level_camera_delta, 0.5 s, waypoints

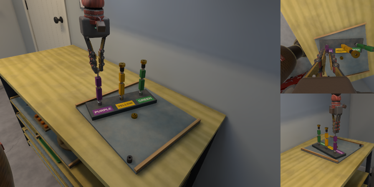R -145 281 605, 0 100 0, 88 0 48, 11. Base. Camera 496, 4 54 84, 100 -8 0

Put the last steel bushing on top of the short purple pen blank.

R499510499500500500497 B500500500
